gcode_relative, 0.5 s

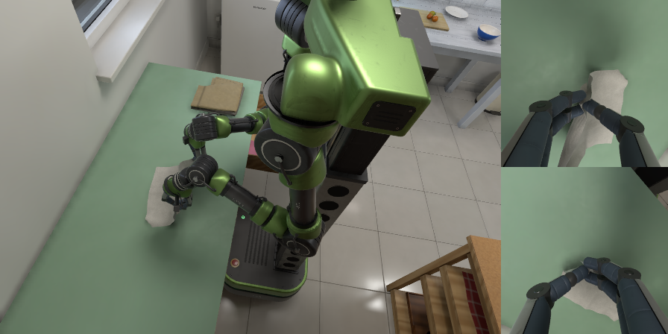R 370 -53 257, 1 0 -100, -71 71 -1, 0, tips 0 -3 141, 12 7 145, -12 6 144. L 380 166 258, 10 2 -99, 98 15 10, 0, tips 0 6 142, 12 -6 145, -12 -6 145. Base. Camera 147 617 1190, 1 -58 -82, -98 -15 9

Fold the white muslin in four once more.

T1 G91 G1 X-28.4 Y-2.4 Z-39.0
T2 G91 G1 X-28.0 Y-2.4 Z-37.9 A-0.4 B3.7 C-0.8 S0.0
